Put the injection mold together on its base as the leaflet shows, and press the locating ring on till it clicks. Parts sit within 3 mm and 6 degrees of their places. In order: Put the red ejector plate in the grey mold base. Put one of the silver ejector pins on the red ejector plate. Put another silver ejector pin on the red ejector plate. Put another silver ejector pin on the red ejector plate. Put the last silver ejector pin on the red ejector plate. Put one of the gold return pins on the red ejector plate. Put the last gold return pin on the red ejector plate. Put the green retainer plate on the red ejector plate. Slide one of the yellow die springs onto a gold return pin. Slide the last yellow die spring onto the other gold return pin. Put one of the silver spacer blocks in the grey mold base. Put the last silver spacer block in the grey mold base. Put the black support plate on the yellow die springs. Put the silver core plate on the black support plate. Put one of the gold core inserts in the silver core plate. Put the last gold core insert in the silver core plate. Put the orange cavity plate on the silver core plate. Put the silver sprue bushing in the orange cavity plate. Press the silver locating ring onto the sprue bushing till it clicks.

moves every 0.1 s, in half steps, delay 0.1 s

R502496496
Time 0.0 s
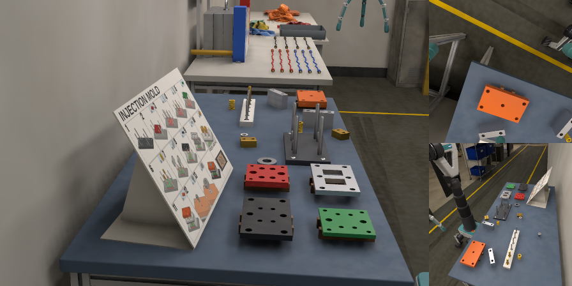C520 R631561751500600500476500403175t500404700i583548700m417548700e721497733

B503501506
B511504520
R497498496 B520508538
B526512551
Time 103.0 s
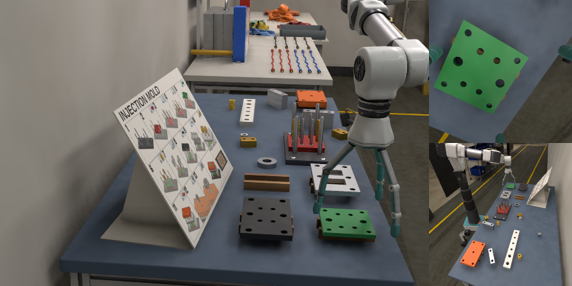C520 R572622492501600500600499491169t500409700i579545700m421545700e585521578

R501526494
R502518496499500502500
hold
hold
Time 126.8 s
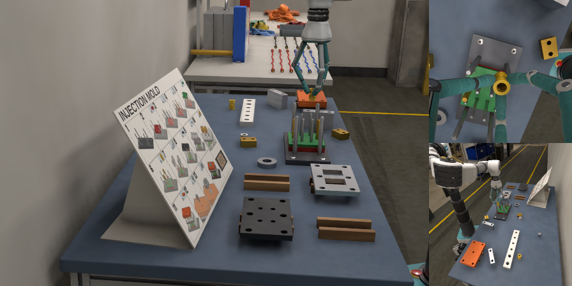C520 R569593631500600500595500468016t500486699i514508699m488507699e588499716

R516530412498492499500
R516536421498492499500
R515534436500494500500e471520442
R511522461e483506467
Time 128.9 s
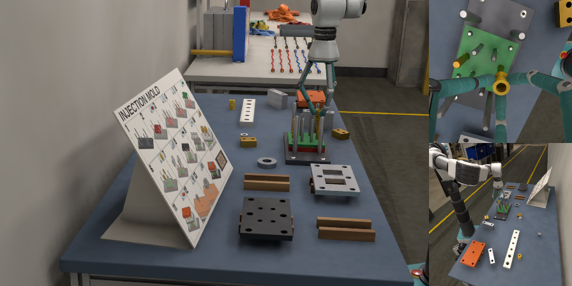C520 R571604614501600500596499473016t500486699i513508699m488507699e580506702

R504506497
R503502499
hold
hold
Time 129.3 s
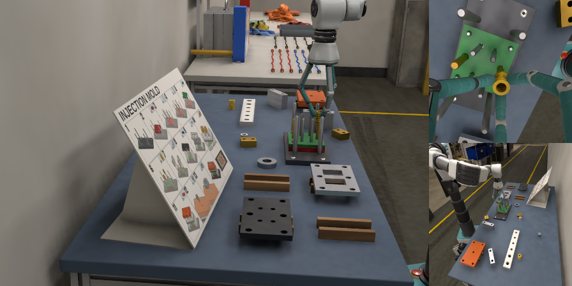C520 R571605614501600500596499473016t500486699i513508699m488507699e580506701

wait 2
R503520499
R503540499
R503554499
R501552498
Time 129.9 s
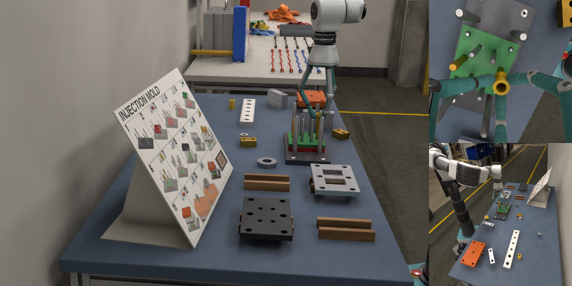C520 R571609614501600500596499473016t500486699i513508699m488507699e580509701

R503542499
R503532499
R503518499
hold
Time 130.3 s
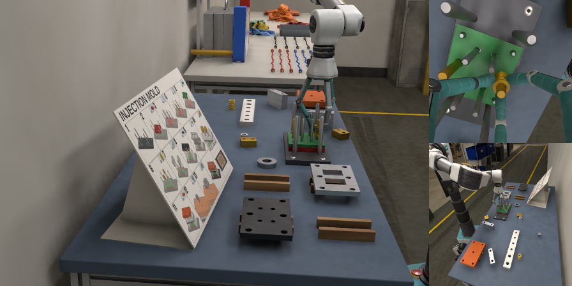C520 R571617614501600500596499473016t500486699i513508699m488507699e580513700

R503502499
hold
hold
hold
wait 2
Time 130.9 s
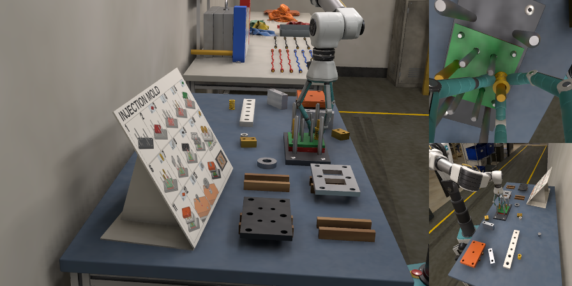C520 R571617614501600499596499473018t500485699i514508699m487507699e580513700

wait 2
Rt500503499i495497498m505497498
Rt500499500i500500501m500500501
Ri501500500m499501500
Rt500499500i501501500m499501500
Rt500498500i502501499m498501499
Rt500497500i502501500m498501500
Rt500497500i502501500m498502500
Rt500497500m497502500
hold
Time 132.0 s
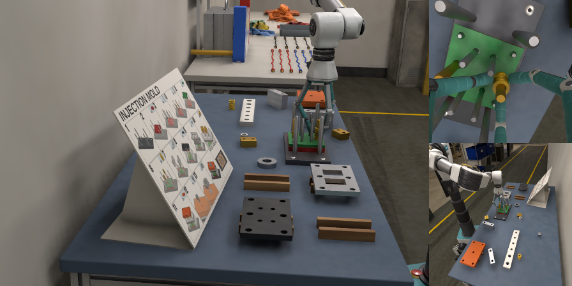C520 R571618614501600500596499473025t500481699i517510699m484509699e580513700

Ri501501500
hold
hold
R503474499
R503446499e499464511
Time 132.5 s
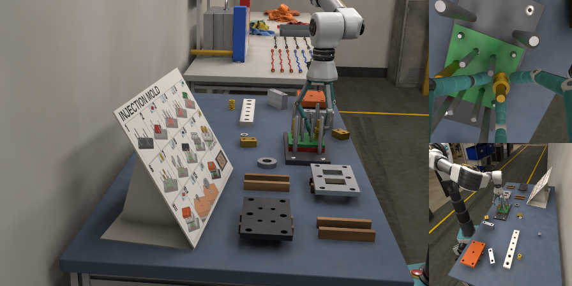C520 R571617614501600500596499473028t500480699i518510699m482511699e580513700

R500410500
R500392504
R489390521500504500500
R480404544502508501500
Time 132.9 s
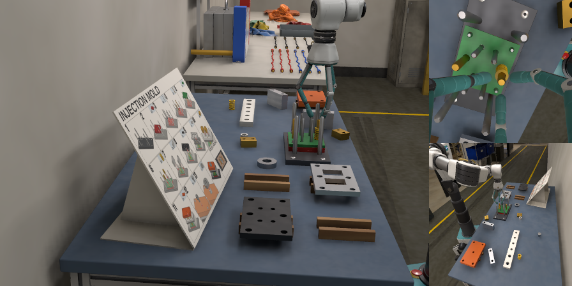C520 R570601615500600499596500473028t500480699i518511699m482511699e581504703

R465428568502512501500
R456450585501514498500
R445472602501518498500
R440486613501520498500e557490581
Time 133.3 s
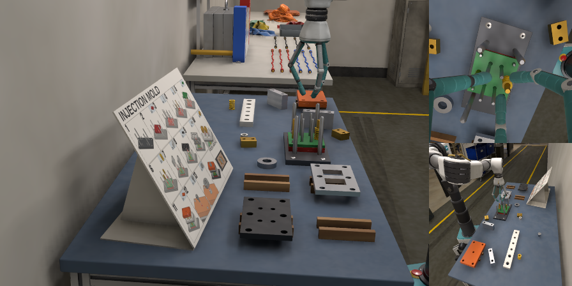C520 R563591629500600499594500465028t500480699i518511699m482511699e588499715

R436500620500522500500e558494575
R434512624502522501500e556496567
R433522625502522501500
R434526624502522501500
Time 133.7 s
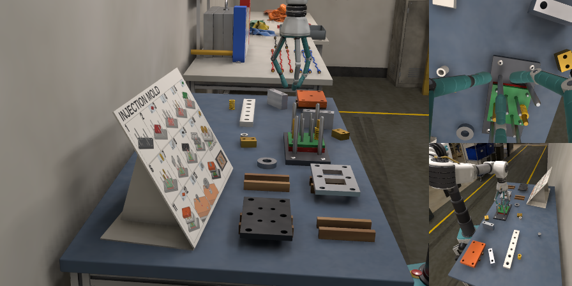C520 R552593650501600499589499453028t500480699i518511699m482511699e597498727

R434528624502522501500
R434528624502522501500
R434530624502522501500
R434528624501522503500
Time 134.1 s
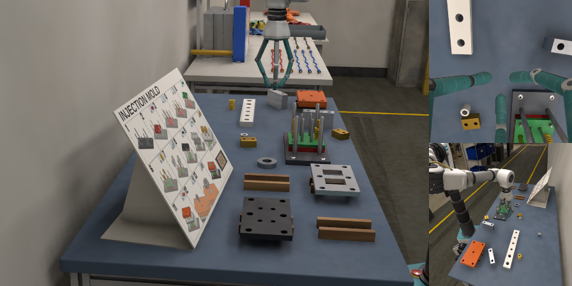C520 R541598671501600499582499442028t500480699i518511699m482511699e604500733

R434528624501522503500e520502517
R434528624499522502500
R434528624500522500500
R434530624502522501500
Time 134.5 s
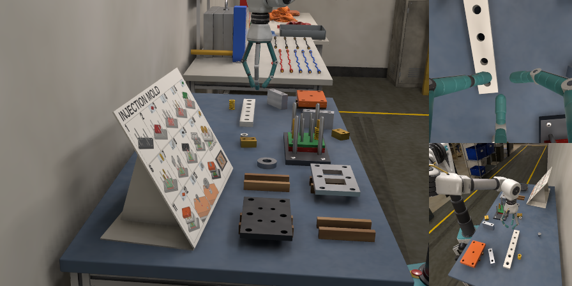C520 R529603692501600499574499432028t500480699i518511699m482511699e606501735

R434530624502522501500
R435528622501522503500
R438530616501522503500e472514472
R445534607502520501500
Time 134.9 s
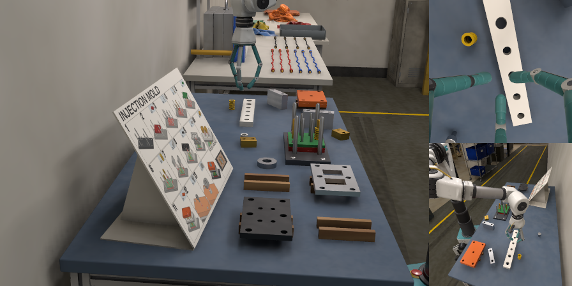C520 R518609713501600498564498423028t500480699i518511699m482511699e603504732

R460542578502514501500
R475548548502510501500
R491536522
hold
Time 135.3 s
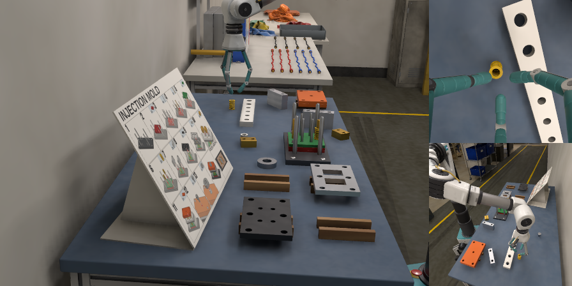C520 R512617724501600499559498419028t500480699i518511699m482511699e598507727

hold
hold
hold
hold
hold
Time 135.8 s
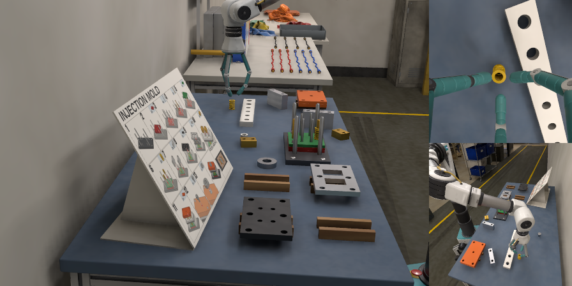C520 R512618725501600499559499419028t500480699i518511699m482511699e598508727

R505494496
hold
hold
hold
R502510501
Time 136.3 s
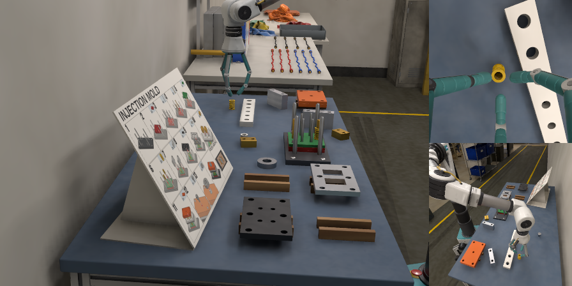C520 R512617724500600499559499419028t500480699i518511699m482511699e598508727

R501524503502498501500
R501534503
R502534501
R504532500
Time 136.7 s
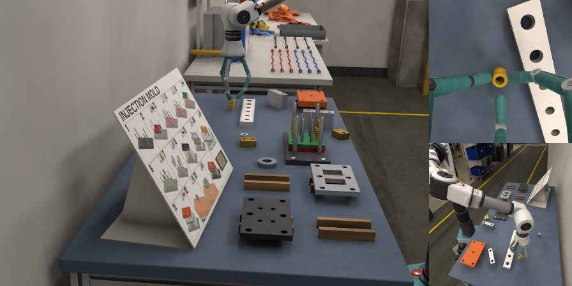C520 R512623725500600500559500420028t500480699i518511699m482511699e597510725

R505526498
R504516497
hold
hold
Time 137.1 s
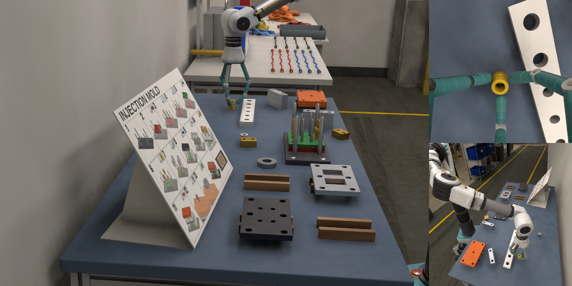C520 R512627725500600500559500420028t500480699i518511699m482511699e596512724

hold
Rt500502500i499499500m502499500
Rt500504500i497498500m504497500
hold
Rt500504500i497498500m504497500
